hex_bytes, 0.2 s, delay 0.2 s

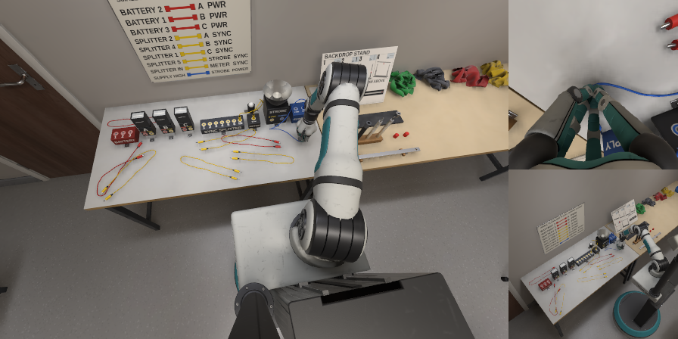R 266 957 666, 0 100 0, -15 1 99, 6, tips 0 -9 149, 8 -2 151, 6 10 149, -5 10 150, -8 -2 151. Base. Camera 1741, 0 90 44, 100 0 0

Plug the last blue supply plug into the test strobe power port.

7FF7C38047FF80D7F2B878008E47266C485E6817547136A78AA71969A94286067F800800800
